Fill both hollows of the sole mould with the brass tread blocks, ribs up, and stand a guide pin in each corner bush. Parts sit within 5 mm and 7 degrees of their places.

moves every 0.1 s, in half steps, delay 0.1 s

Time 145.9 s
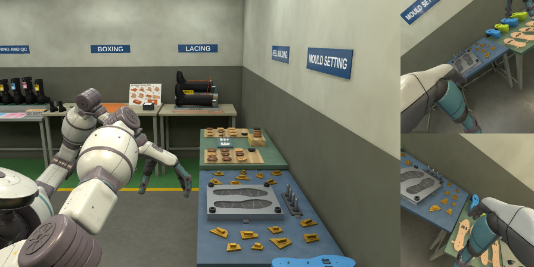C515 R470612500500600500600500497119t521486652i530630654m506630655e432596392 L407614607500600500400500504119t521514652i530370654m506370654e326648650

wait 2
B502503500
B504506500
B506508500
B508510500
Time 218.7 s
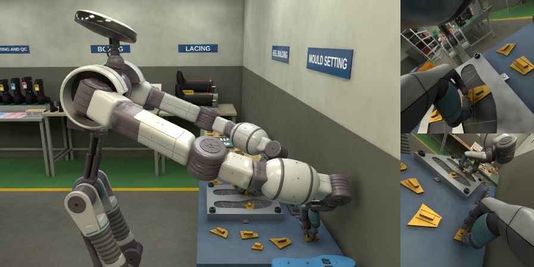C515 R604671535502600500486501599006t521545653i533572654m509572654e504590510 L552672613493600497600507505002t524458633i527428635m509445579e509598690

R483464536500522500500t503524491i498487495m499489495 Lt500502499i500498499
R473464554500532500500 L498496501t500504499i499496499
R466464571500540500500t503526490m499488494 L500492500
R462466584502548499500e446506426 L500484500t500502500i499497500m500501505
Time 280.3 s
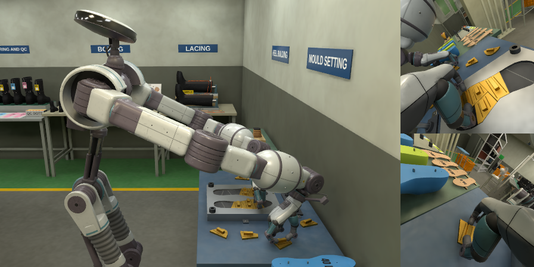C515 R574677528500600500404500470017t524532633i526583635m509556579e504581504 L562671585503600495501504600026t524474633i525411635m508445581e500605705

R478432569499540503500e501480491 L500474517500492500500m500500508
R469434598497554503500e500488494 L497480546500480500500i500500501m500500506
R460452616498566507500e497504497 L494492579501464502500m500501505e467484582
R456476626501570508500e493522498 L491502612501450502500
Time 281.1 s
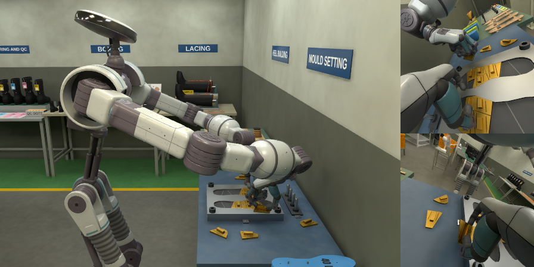C515 R560663571493600499414495551017t524532633i526583635m509556579e501585501 L560667619503600498449503586026t524474633i525409635m508445593e480599738

R457500624506574504500e471532472 L491500637501436502500
R457498624508574506500e468528471 L494500638501436502500
R457500624508572506500e472526474 L492504639501436502500
R455502624508572504500e475524477 L492514639501436502500
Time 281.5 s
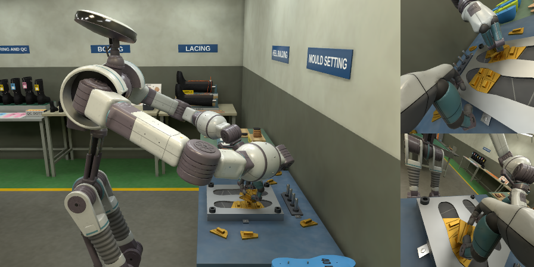C515 R552663594491599504446492584017t524532633i526583635m509556579e497589497 L559667644502600499419502559026t524474633i525409635m508445593e466597751

R457502617507568502500e481518481 L492522634501436502500
R465498599508558499500e487508488 L495528623501442502500
R473500573508544499500e494506494 L495534599501454502500
R483508542506526500500e495508498 L497528563501470502500
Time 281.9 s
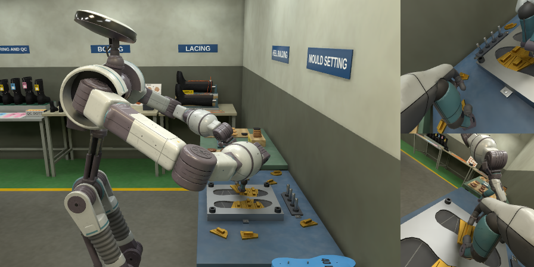C515 R543663620493599512494488599017t524532633i526583635m509556579e494592494 L557671675501600499401501513026t524474633i525409635m508445593e450595762

R491514518504512501500e496510499 L501518532503484501500
hold
L500504500
hold
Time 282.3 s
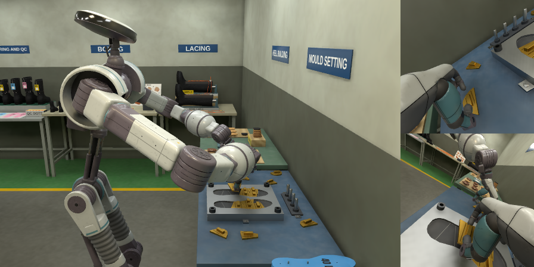C515 R542665624493599514503486599017t524532633i526583635m509556579e494593494 L557674681500600500400500503026t524474633i525409635m508445593e448595762

hold
hold
hold
R501500502
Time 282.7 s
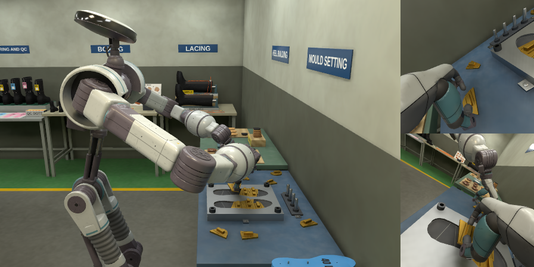C515 R542665624494599514503486599017t524532633i526583635m509556579e494593494 L556674681500600500400500503026t524474633i525409635m508445593e448595762

R499504503503496501500
R499508504503494503500
R499510503
R500510500
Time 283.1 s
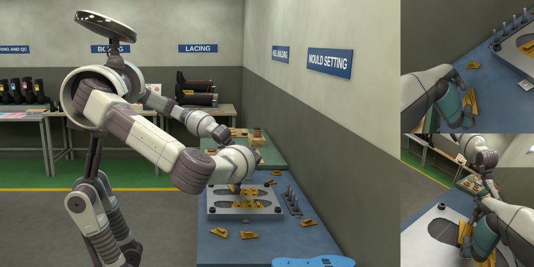C515 R541666625492598516500484599017t524532633i526583635m509556579e494595495 L557674681500600500400500503026t524474633i525409635m508445593e449595762

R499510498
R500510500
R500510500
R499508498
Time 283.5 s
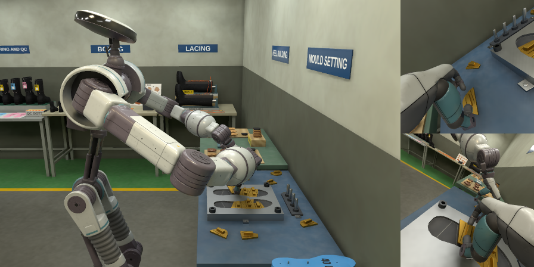C515 R541669625492598516500484599017t524532633i526583635m509556579e493597496 L557674681500600500400500503026t524474633i525409635m508445593e449595762

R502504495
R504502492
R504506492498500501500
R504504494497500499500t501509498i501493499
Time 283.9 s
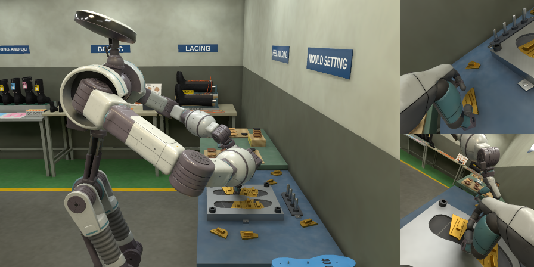C515 R542670624492598515501485599000t525547628i529567628m509556579e493597495 L556674681500600500400500503026t524474633i525409635m508445593e449595762

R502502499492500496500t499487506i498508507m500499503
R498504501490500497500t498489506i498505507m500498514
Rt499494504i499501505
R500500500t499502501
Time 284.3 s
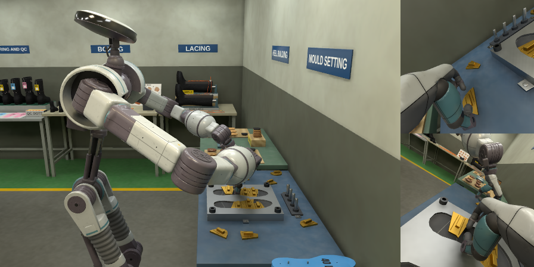C515 R542670623493599511500489599004t524538633i527571636m509554590e494595496 L556674681500600500400500503026t524474633i525409635m508445593e449595762

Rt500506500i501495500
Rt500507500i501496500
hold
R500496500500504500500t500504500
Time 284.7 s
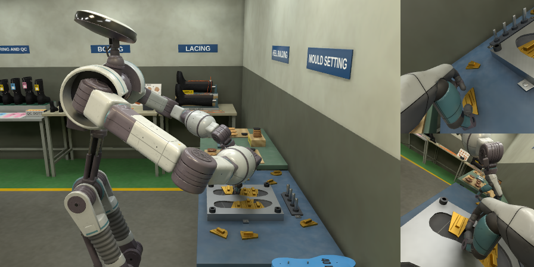C515 R542670623493599511500489599000t524546633i528566636m509554593e494595496 L556674681500600500400500503026t524474633i525409635m508445593e449595762

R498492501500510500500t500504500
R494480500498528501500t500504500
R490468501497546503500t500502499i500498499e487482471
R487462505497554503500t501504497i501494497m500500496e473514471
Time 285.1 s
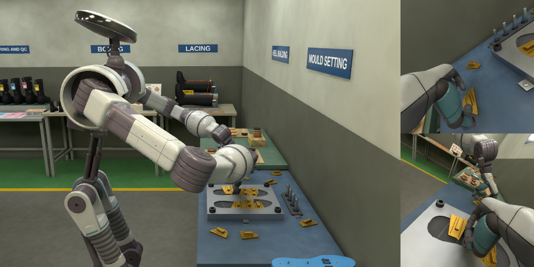C515 R541666623494599511520491598000t524549634i528566636m509554593e493592492 L557674681500600500400500503026t524474633i525409635m508445593e449595762

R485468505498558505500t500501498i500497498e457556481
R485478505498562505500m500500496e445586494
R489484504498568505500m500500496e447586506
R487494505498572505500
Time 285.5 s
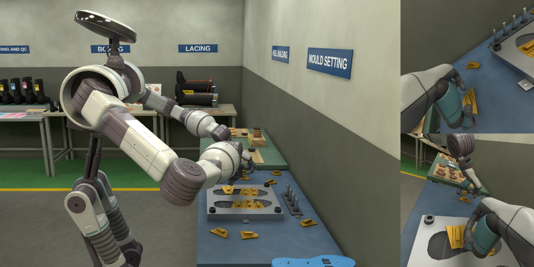C515 R538661624495599511560494579000t524548633i528564635m509554588e483606490 L557674681500600500400500503026t524474633i525409635m508445593e449595762

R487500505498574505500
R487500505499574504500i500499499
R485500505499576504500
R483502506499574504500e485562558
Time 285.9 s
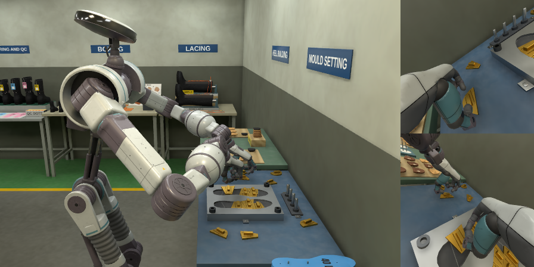C515 R536660625497599514593498537000t524548633i528565635m509554586e477621498 L557674681500600500400500503026t524474633i525409635m508445593e449595762

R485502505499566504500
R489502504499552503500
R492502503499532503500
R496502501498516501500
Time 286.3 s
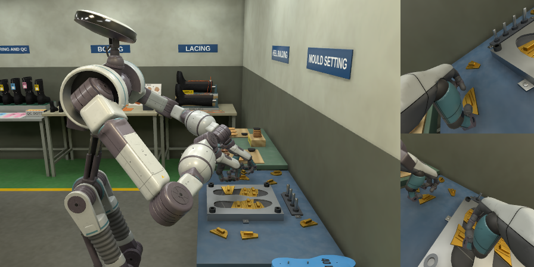C515 R534660626500599517600500500000t524548633i528565635m509554586e475629507 L556674681500600500400500503026t524474633i525409635m508445593e449595762

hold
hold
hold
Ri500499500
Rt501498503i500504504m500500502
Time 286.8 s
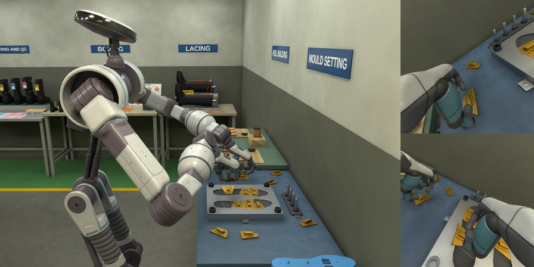C515 R534660626500599516600500497000t524548633i528565635m509554586e475630508 L556674681500600500400500503026t524474633i525409635m508445593e449595762

Rt499486513i498521516m499498517
Rt498463521i499543521m498522552
Rt498449516i502557512m499560563
Rt496458506i506542501m501574545
Rt500475499i507520497
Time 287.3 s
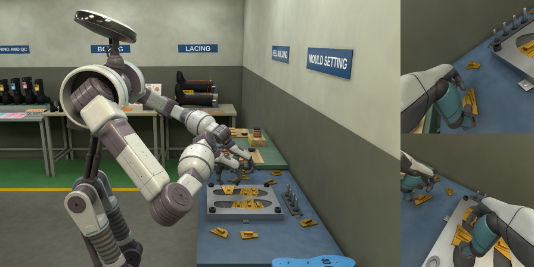C515 R534660626500599516600500497080t522505654i528618656m507591649e475630508 L556674681500600500400500503026t524474633i525409635m508445593e449595762

Rt500488498i505506499m502523501
Rm501508500
hold
Rt500502501i500498501m500499500
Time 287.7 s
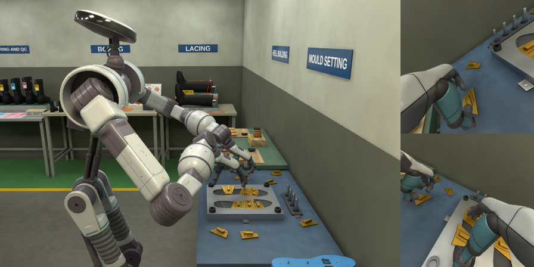C515 R534660626500599516600500497119t521487652i534628654m509629655e475630508 L556674681500600500400500503026t524474633i525409635m508445593e449595762

Rt500505501i500495500m500494499
Rt500509501i500492500m500491500
R500498500t500511501i500491500m500489500
Rt500511501i500491500m500489501
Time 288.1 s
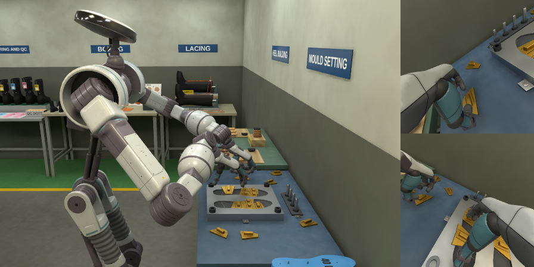C515 R534660626500599516600500497105t521495653i533619655m509620654e475630508 L556674681500600500400500503026t524474633i525409635m508445593e449595762

Rt500507500i500490500m500489500
Ri500490500m500489500
Rt500501498i500490500m500489500
Rt500505499i500489500m500489500
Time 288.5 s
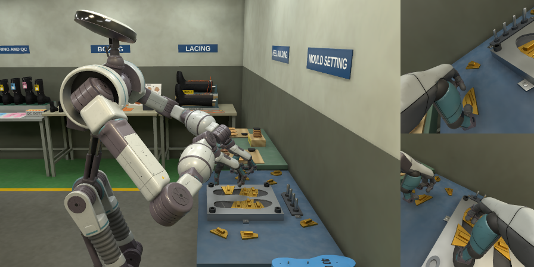C515 R534660626500599516600500497084t522502653i533607655m509606655e475630509 L556674681500600500400500503026t524474633i525409635m508445593e449595762

Rt500508500i500489500m500489500
Rt500510500i500489500m500489500
Rt500511500i500489500m500489500
Rt500511500i500489500m500489500
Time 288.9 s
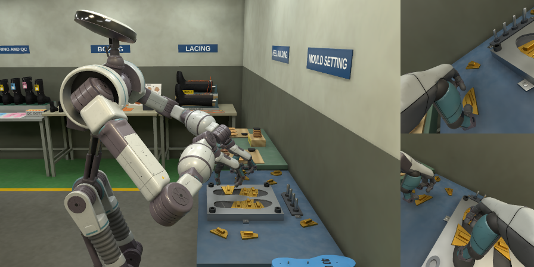C515 R534660626500599516600500497062t522512653i533594655m509594655e475630509 L556674681500600500400500503026t524474633i525409635m508445593e449595762

Rt500511500i500489500m500489500
Rt500511500i500489500m500489500
Rt500511500i500494500m500494500
Rt500511500i500495500m500496500
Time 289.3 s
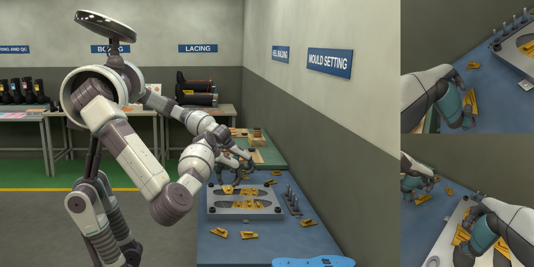C515 R534660626500599516600500497032t522527653i533580655m509579655e475630509 L556674681500600500400500503026t524474633i525409635m508445593e449595762

Rt500511500i500498500
Rt500504499i500496499m500497499
Rt499500500i500499500m500500499
Rt500501500
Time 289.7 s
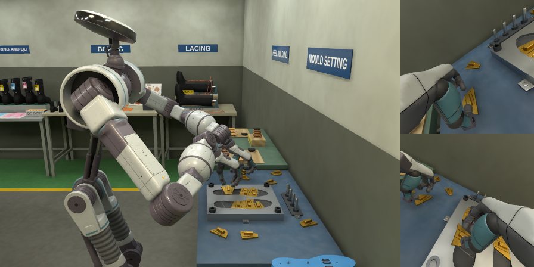C515 R534660626500599516600500497022t521534653i534576655m509577654e475630509 L556674681500600500400500503026t524474633i525409635m508445593e449595762

Rt500504500i500499500m500499500
Rt501514497i499494498m500494498
Rt500502500i500501500m500500501
hold
hold
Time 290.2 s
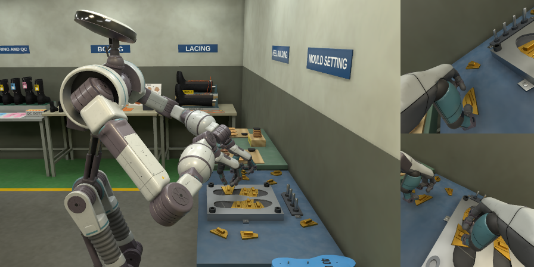C515 R534660626500599516600500497013t522542652i533575654m509575654e475630509 L556674681500600500400500503026t524474633i525409635m508445593e449595762

hold
R498500501501502502500m500501500
hold
hold
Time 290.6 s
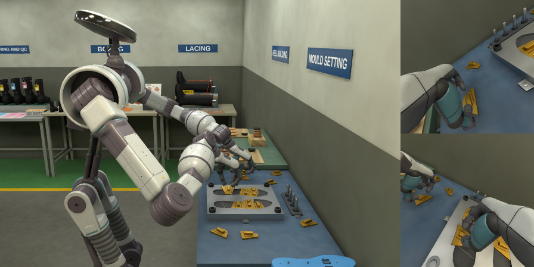C515 R533660626500599516600501496019t521539653i534577655m509577655e475630509 L556674681500600500400500503026t524474633i525409635m508445593e449595762

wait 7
R500502500
hold
hold
hold
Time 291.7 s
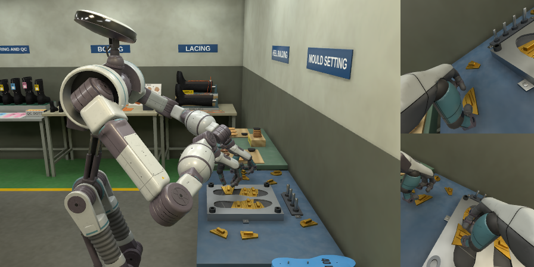C515 R533660626500599516600501496019t521538653i534577655m509578655e474630509 L556674681500600500400500503026t524474633i525409635m508445593e449595762

hold
R499502498499500498500
R501506497499498496500
R499508498
R500510500499500498500
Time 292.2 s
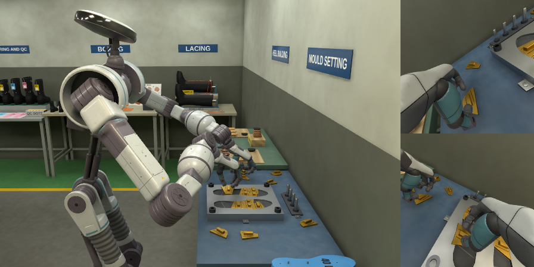C515 R533661626501599515600499497019t521538653i534577655m509578655e474630508 L556674681500600500400500503026t524474633i525409635m508445593e449595762

R501510502
R501510502
R500510500
R499512498
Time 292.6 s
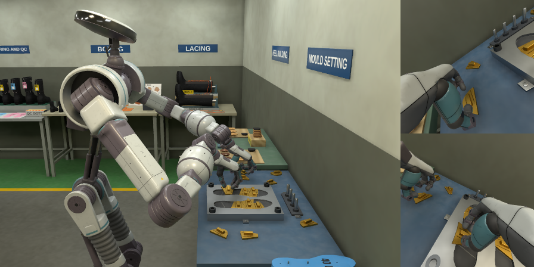C515 R533664626502599515600499497019t521538653i534577655m509578655e473631508 L557674681500600500400500503026t524474633i525409635m508445593e449595762

R499512498
R500510500
R500510500e501498497
R500500500
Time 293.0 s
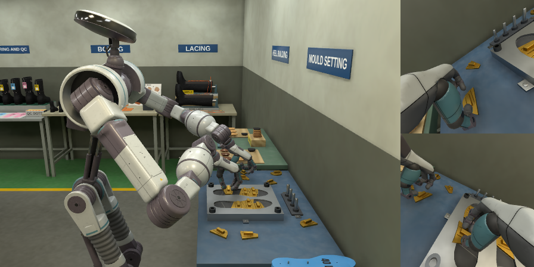C515 R533665626502599516600499497018t521539653i534577655m509578655e473631508 L556674681500600500400500503026t524474633i525409635m508445593e449595762

hold
hold
hold
hold
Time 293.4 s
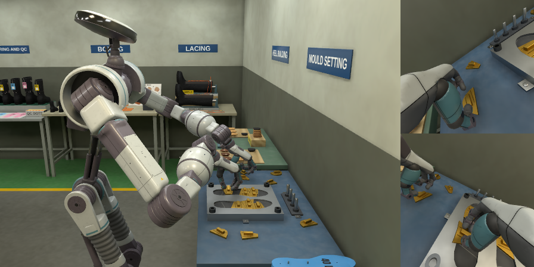C515 R533665626501599515600499497019t522538653i534577655m509578655e473631508 L557674681500600500400500503026t524474633i525409635m508445593e449595762

hold
Rt500503500i500497500m500496500
Rt500505500i500495500m500494500
R501502502i500494500
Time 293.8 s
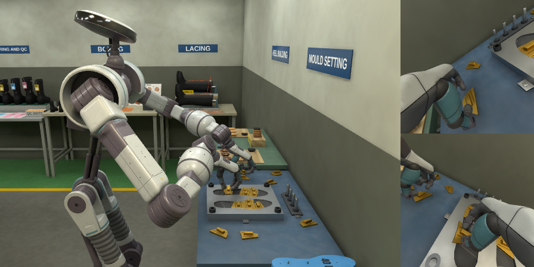C515 R533665626501599515600499497014t522540653i534575655m509574655e473631508 L557674681500600500400500503026t524474633i525409635m508445593e449595762

Rt500501500i500494500m500494500
R500502500t500503499i500498499m500497499
Rt501514495i499494497m499493496
Rt502525491i498490495m499490494
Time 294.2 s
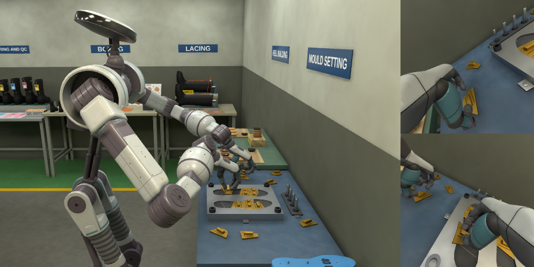C515 R533665626501599515600499497008t522543653i534572654m509571655e473631508 L556674681500600500400500503026t524474633i525409635m508445593e449595762

Rt503527490i497487495m499488494
Rm499488494
hold
Ri498486495
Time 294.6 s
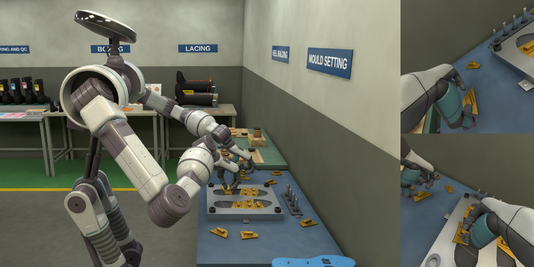C515 R533665626501599515600499497006t522545652i533572654m508571654e473631508 L556674681500600500400500503026t524474633i525409635m508445593e449595762

hold
hold
R500496500
R503488501498500501500
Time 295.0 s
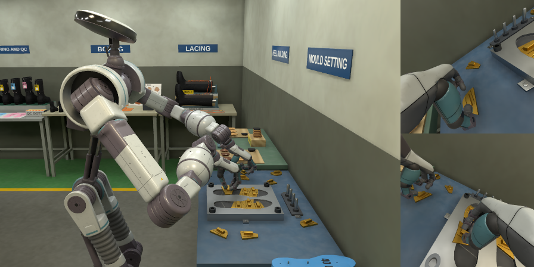C515 R533665626501599515600499497006t521545652i533571654m508571654e473631508 L557674681500600500400500503026t524474633i525409635m508445593e449595762

R506478500494498500500
R511470500488498502500
R516474498484496502500
R520484497480496503500
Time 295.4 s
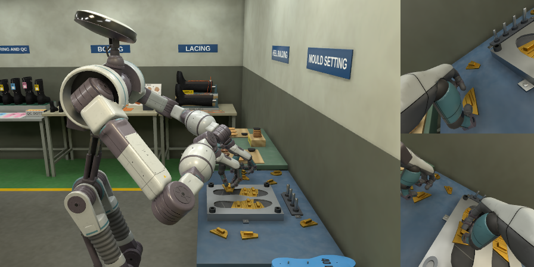C515 R535660625500600508600500498006t521545652i533571654m508571654e478628511 L557674681500600500400500503026t524474633i525409635m508445593e449595762

R520494497478496504500
R519498500478496504500
R516498498480496503500
R513498500484498502500
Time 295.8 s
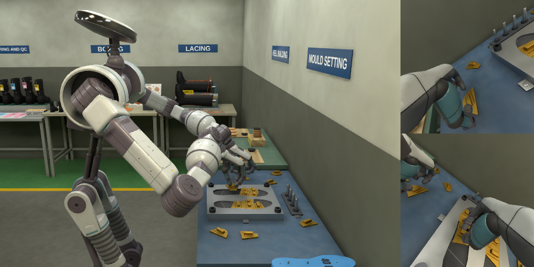C515 R539660624498600492600502501006t521545652i533571654m508571654e485625517 L557674681500600500400500503026t524474633i525409635m508445593e449595762

hold
R503500501496500499500
hold
hold
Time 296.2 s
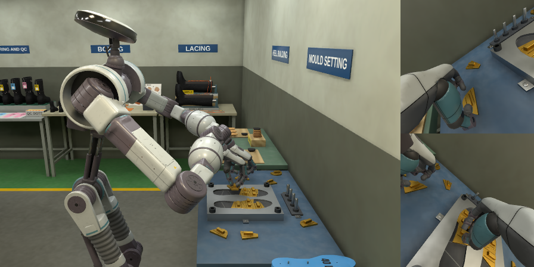C515 R540660624498599488600502501006t521545652i533571654m508571654e486624519 L557674681500600500400500503026t524474633i525409635m508445593e449595762

R499500498
Rt502526490i498487495
hold
hold
R500500500
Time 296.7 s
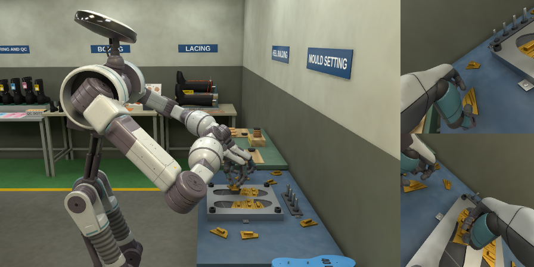C515 R540660624498599487600502501006t521545652i534571654m508571654e486624519 L557674681500600500400500503026t524474633i525409635m508445593e449595762

R500506500
R500510500
R500510500
R500510500
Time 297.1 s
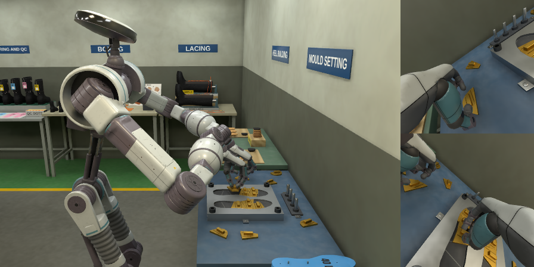C515 R541662624498599487600502501006t521545652i534571654m508571654e486625519 L557674681500600500400500503026t524474633i525409635m508445593e449595762

R498510501
R498510501
R500508500
R500508500
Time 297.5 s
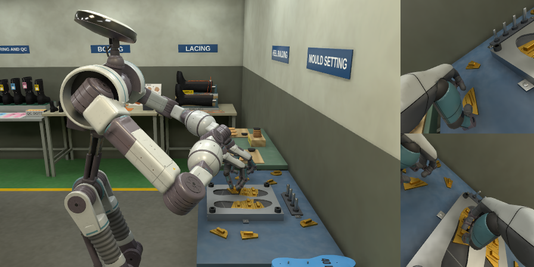C515 R540664624498599487600502501006t521545652i534571654m508571654e485625519 L557674681500600500400500503026t524474633i525409635m508445593e449595762

R503504503
R506500506
R509498507
R506498506502500499500
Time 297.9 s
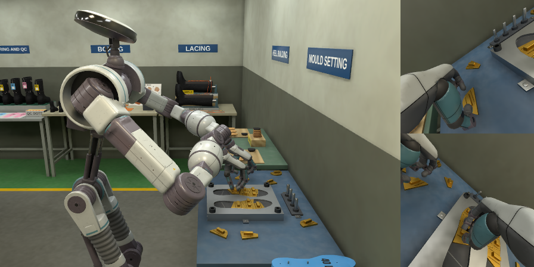C515 R542665625498599487600502501006t521545652i534571654m508571654e485626520 L557674681500600500400500503026t524474633i525409635m508445593e449595762

R503500501506500498500
R501500497510500499500
R501502497512500498500e488502477
R501502497512500498500
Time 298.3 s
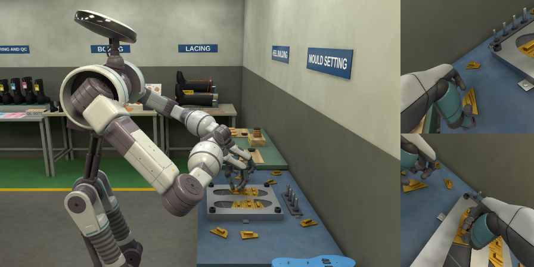C515 R542665624499600493600501501006t521545652i534571654m508571654e483626517 L556674681500600500400500503026t524474633i525409635m508445593e449595762

R499502496510500499500
R499504496509500501500
R499504498506500500500
R499504498
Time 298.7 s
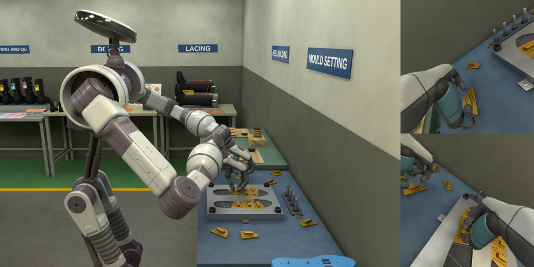C515 R542666624499600499600501501006t521545652i534571654m508571654e481627514 L557674681500600500400500503026t524474633i525409635m508445593e448595762

hold
hold
hold
L500502500t500499500i500501500
L498506501t501496499i501505499m500500498
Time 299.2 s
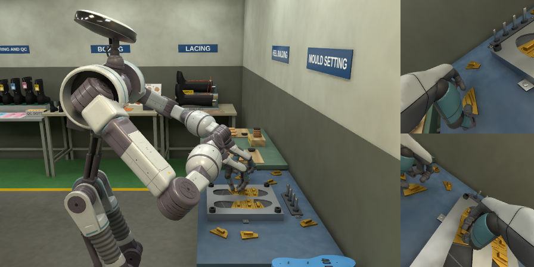C515 R542666624500600500600500501006t521545652i534571654m508571654e481627514 L556674681500600500400500503026t524474633i525409635m508445593e448595762

L499508503500502500500t500499499i500502499m500501500
L499510503t500495499i500504499m500500498
L500508500t500501500i500499500m500500501
L499508498t500501501
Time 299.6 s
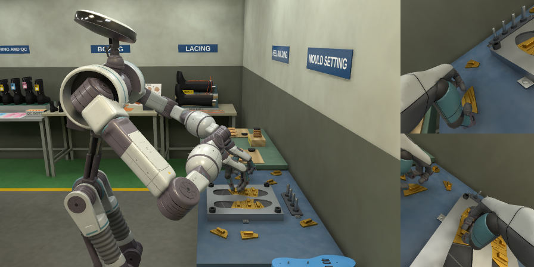C515 R542666624500600500600500501006t521545652i534571654m508571654e481627514 L556676682500600500400500504020t524470632i525413635m508446592e448596762

L502508499
L501510502
L501510502
L500510500
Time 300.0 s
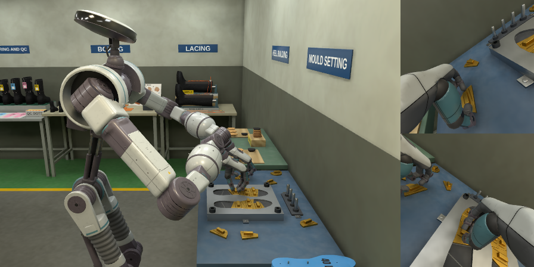C515 R542666624500600500600500501006t521545652i534571654m508571654e481627514 L556678682500600500400500504023t524472634i525412635m508446593e448597761

L500508500
hold
hold
Lt500498500i500501501
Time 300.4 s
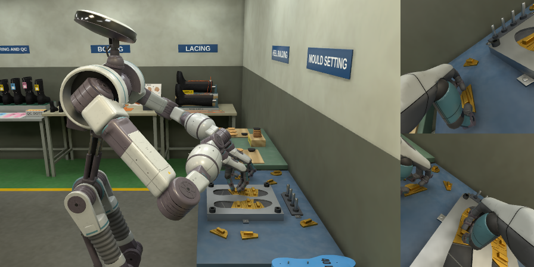C515 R542666624500600500600500501006t521545652i534571654m508571654e481627514 L556679682500600500400500504023t524472634i525412634m508446593e448597761

Lt500495500i500504501
hold
Lt500496500i500505500
Lt500502500i500501500
